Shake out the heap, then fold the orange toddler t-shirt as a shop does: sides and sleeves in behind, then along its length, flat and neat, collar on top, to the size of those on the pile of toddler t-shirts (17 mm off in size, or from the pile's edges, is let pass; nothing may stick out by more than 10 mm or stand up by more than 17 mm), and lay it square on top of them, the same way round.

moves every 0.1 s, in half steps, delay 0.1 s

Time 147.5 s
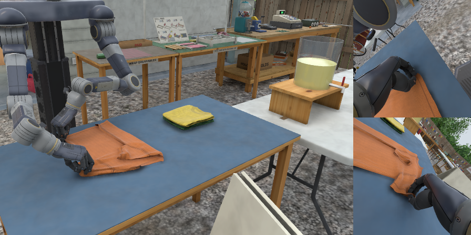C523 R423650478517598506593482533000t516544620i523558624m506558623r490540561l479540556e352610528 L385650541504600504570495571000t516455620i522443624m506444623r490459561l479460555e445614619

R502498504t501506498i500495499m500495499r500500497l501501498 L504498506t501493498m500505499r500500497l500500498
R504500504l501501498 Li500506498l500499498
R504500504t501507498i499495499m500495499r500501497l500501498 L502500504t501492497i500507498m499506498r500499497l500499498
Ri499494498m500495498l500500498 Lt501491497l500499498
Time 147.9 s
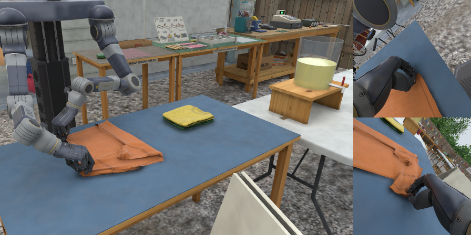C523 R424650479517598506593482533000t517544620i523558624m506557623r490540558l479541553e352610528 L386650541504600504570495571000t516455621i523443624m506445623r490459558l479460553e445614620

Rt500508497m500494498l500501498 Li499507498m499506498
Rt500509497i499493498r500501499 Lr499499499l500499499
Rl500501499 Lt501490496i498508498m500506498l500499499
Rr499502499 Lr499499499
Rt500510496i499493497m499493497 Lr500499499
Lt501488495i499508497m500506497
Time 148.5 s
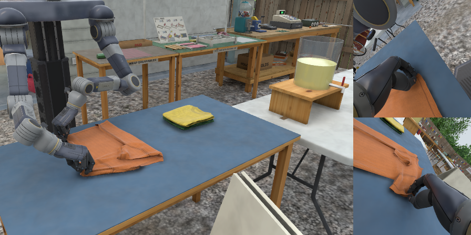C523 R424650479517598506593482533000t516544621i523557624m506556624r490543556l478542551e352610528 L386650541504600504570495571000t517456622i523444625m506447624r490457556l478458551e445614620

hold
Ri499493498r500501500
Li498508497
hold
R500498502
R500492502498498500500t501511496 L500496504500500502500
R500486504 L500492504498500502500
R502480504496496502500i499493498 L502490502498500502500
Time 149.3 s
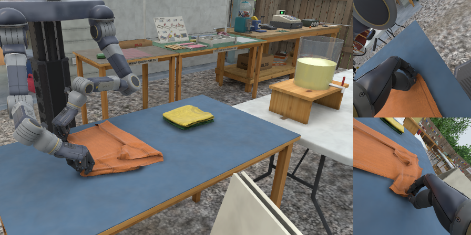C523 R424649479517598505592482534000t516544622i523557625m506556624r490543556l478542551e352610528 L386650541503600504570495571000t516456622i523444625m506447624r490457556l478458551e445614620

R502480506496496502500i498492497m500493497 L502492502498500502500
R504478506496496500500 L502490504498500502500
R506476508496496500500m500492497 L502490506498500502500
R508474510494496502500t501512495 L504488506496500504500
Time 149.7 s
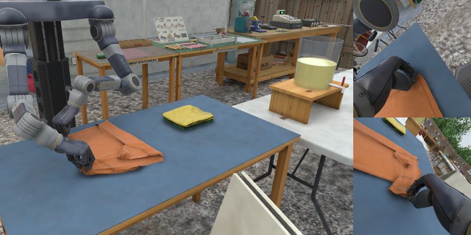C523 R425645479516599503592484537000t516544622i523557625m506556624r490543556l478542551e353610528 L386648542502600502570497571000t516456622i523444625m506447624r490457556l478458551e445615621

R510472512494494502500 L504488506496500504500
R512470514494494500500i499492497 L506486508496500504500
R514470516494494500500 L508486510
R517470522494494502500 L508486512496500504500
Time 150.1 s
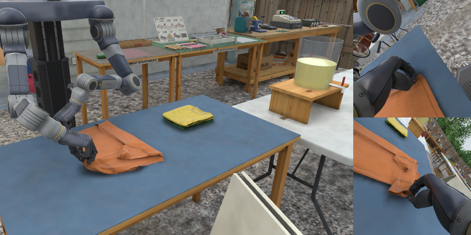C523 R427638482515599499590487542000t517544622i523557625m507556624r490543556l478542551e354609528 L388645543499600499570501571000t516456622i523444625m506447624r490457556l478458551e445616624

R521470523492494502500 L508486510496502504500
R514480516 L506490508
R504492506498498500500
hold
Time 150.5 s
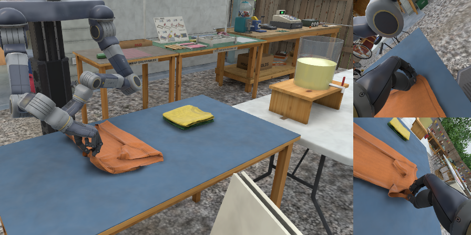C523 R430634485514599495589489545000t517544622i523557625m507556624r490543556l478542551e355609528 L389643544497600497571504571000t516456622i523444625m506447624r490457556l478458551e445616627

hold
hold
hold
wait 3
R514486516496496500500 L508494508496500504500
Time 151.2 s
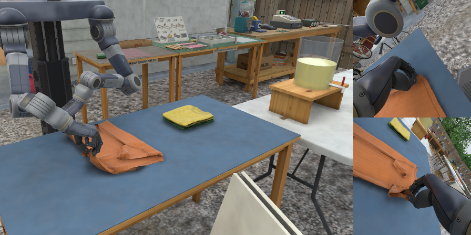C523 R430634485515599495588489545000t517544622i523557625m507556624r490543556l478542551e355609528 L389643544497600497571504571000t516456622i523444625m506447624r490457556l478458551e445616627

R529472531492492502500 L514488514
R537470541490492502500 L515486520496500506500
R539474543490492502500 L517488520494502506500
R543478545490490502500 L519490521494502506500
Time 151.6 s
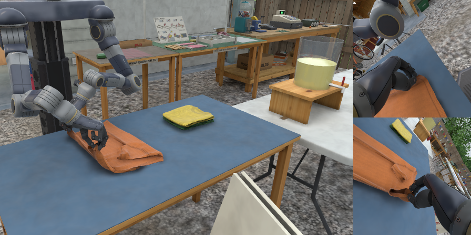C523 R437629491514599490586493550000t517544622i523557625m507556624r490543556l478542551e358608529 L392641547493600494570509570000t516456622i523444625m506447624r490457556l478458551e444619634

R545482545490490502500 L519492522496500506500
R545490545490490502500 L519496522496500506500e489508538
R543496545490492500500 L519498522494500504500e487508538
R541502545492492500500 L519500522494502504500
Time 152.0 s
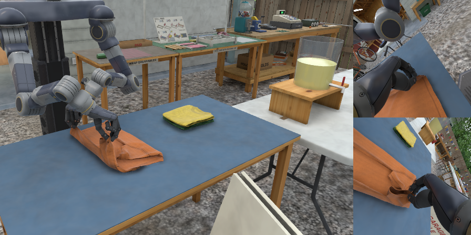C523 R447626500514598484582498557000t517544622i523557625m507556624r490543556l478542551e363607531 L396639551489599490570515570000t516456622i523444625m506447624r490457556l478458551e441621643

R539508543492490502500 L517504520496502506500
R537512539490490502500 L516506518496500506500
R533516533490492500500 L514508516496500504500
R527520529492492500500 L512508514496502504500
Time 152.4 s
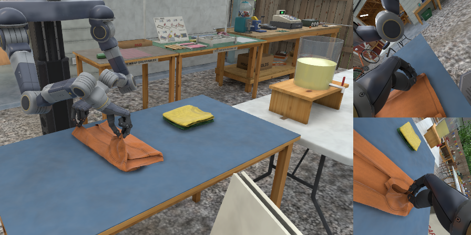C523 R455629509514597478578503563000t517544622i523557625m507556624r490543556l478542551e367607533 L400640555485598486570521568000t516456622i523444625m506447624r490457556l478458551e434623650

R523522527492492500500 L510510512496502504500
R517522522492494500500 L508510510498500504500
R514522518494494502500 L508510510498500504500
R512522514494494502500 L504510508496500504500
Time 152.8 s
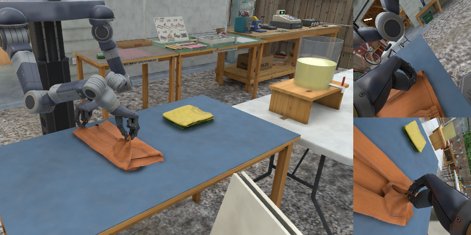C523 R460634514515595473574507566000t517544622i523557625m507556624r490543556l478542551e369607535 L402642557482597483570525567000t516456622i523444625m506447624r490457556l478458551e429625654

R508522512494494500500 L502510506
R506520508494496500500 L502510506498500502500
R504520506496496500500 L502508504498502502500
R502518506496496500500 L502508504498502502500
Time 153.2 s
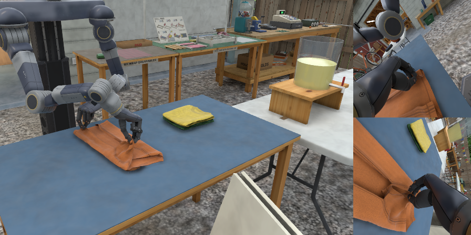C523 R463639516515594470572511569000t517544622i523557625m507556624r490543556l478542551e370608536 L403645558480596481569528567000t516456622i523444625m506447624r490457556l478458551e428625656

R500516506496496500500 L500508504498500502500
R500514504496496500500 L500508504498500502500
R500512502496496500500 L498506502498500502500
R500508502
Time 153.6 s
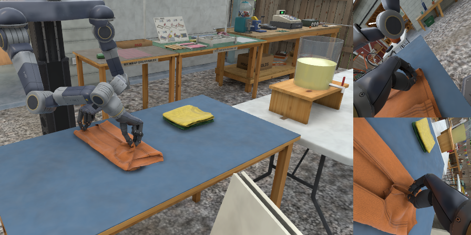C523 R463642517516593467569513571000t517544622i523557625m507556624r490543556l478542551e369608537 L403646558478595479569530566000t516456622i523444625m506447624r490457556l478458551e427625658

hold
L500500502
hold
hold
R498498500
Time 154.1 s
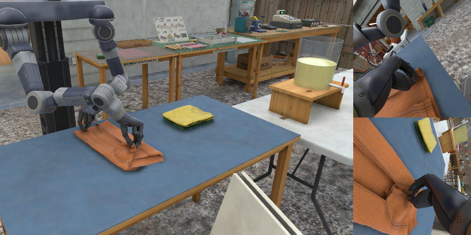C523 R463643517516593467569513571000t517544622i523557625m507556624r490543556l478542551e369608537 L403647558478595479569530566000t516456622i523444625m506447624r490457556l478458551e427624658

L498500502
R496498498 L496500502
hold
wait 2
R502498504 L500500502
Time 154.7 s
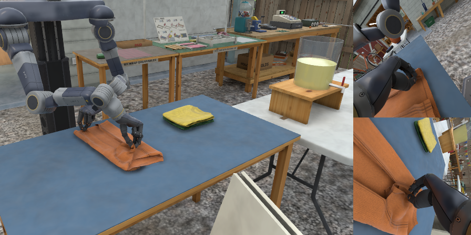C523 R463643516516593467569513571000t517544622i523557625m507556624r490543556l478542551e369608537 L403647558478595479569530566000t516456622i523444625m506447624r490457556l478458551e427624658

R506500504 L502500504
R510500506 L504500508
R512500508 L506500508
R512500508 L506502508
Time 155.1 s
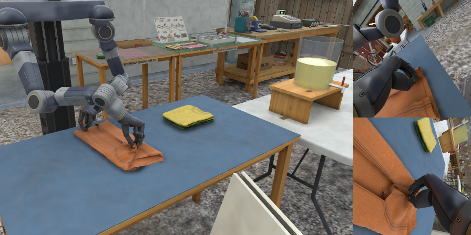C523 R465643518516593467569514571000t517544622i524557625m507556624r490543556l478542551e371608537 L404647559478595479569530566000t516456622i523444625m506447624r490457556l478458551e428624659

R512502506 L506502510
R512500506 L506502510
R510500508 L506500508
R508500506 L504500506
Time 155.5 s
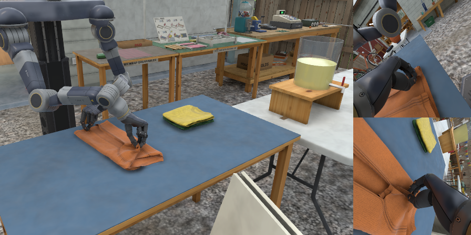C523 R468644519516593467569514571000t517544622i524557625m507556624r490543556l478542551e373606537 L406647561478595479569531566000t516456622i523444625m506447624r490457556l478458551e430623661

R506500504
hold
hold
hold
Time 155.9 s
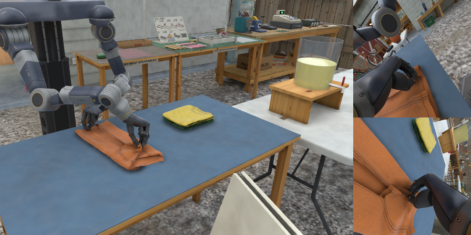C523 R469644519516593467569514571000t517544622i524557625m507556624r490543556l478542551e373606538 L406647561478595479569530566000t516456622i523444625m506447624r490457556l478458551e430623661

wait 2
L500500502
R500502502 L502502504
R500504502 L502502506
R500504502 L502502506
R500502502 L502500504
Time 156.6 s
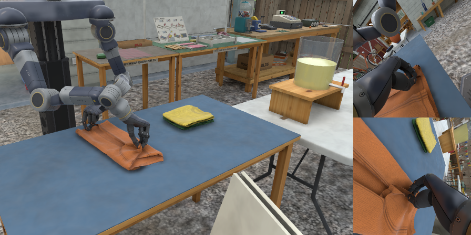C523 R469645519516593467569514571000t517544622i524557625m507556624r490543556l478542551e374606538 L407648562478595479569530566000t516456622i523444625m506447624r490457556l478458551e430623662

R500502504 L502502504
hold
hold
hold
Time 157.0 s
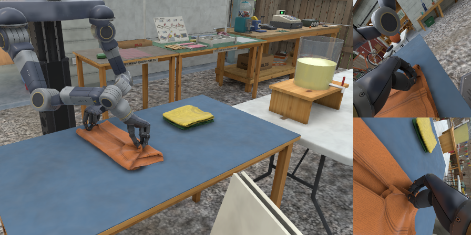C523 R470646520516593467569514571000t517544622i524557625m507556624r490543556l478542551e374606538 L408648563478595479569530566000t516456622i523444625m506447624r490457556l478458551e431623663

Rt500511496 L498498502t501489496i499508497
Rt500510496m499493497 Lt500496499i500504499m500501500r500502502l501501503
R500498502t500506498i499495498m499496498r500499502l500499501 L500498502t499505502i500499500m500496501r500502507l501502507
Rt499497501i499500500m500501500r500498506l500499503 Lt499511502i500496500m500493501r500502506l501502505
R500498502t498490502i500503501m500504501r500498505l501498507 L500498504t498512502i500495500m500492501l500501503
R500498502t498488502i500505501m500506501r500498507l501499504 Lr500500502l500500502
R500498504t499488502i501506501m500506501r500499505 L500498502i500496500m500496500r500500502l500500502
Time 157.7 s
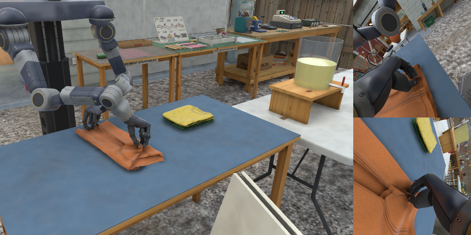C523 R470645520516593467569514571004t516538623i523558625m506558625r490541561l479540556e374606538 L408648563478595479569530566011t515466624i523440625m506440625r490460562l479460557e431622663

R500498504t500494501r500499503l500500502 L500498502t500504500i500496500m500496500r500500502
Rt500497500i500503500m500503500r500500502 Lt500503500m500497500r500500502l500500501
R500498502 L500498502r500500502l500500501
Rl500500501
